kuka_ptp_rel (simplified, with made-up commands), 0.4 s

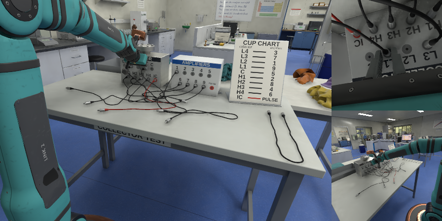R joints -5 -2 112 -20 18 24, 795 43 112, 81 -3 -59, 4 100 0, 19. Camera -182 -386 364, 86 26 -43, 30 -95 3

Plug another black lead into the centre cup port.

PTP_REL {A1 -0.08, A2 0.42, A3 -0.78, A4 -0.09, A5 1.28, A6 0.33}
GRIP(0.0)
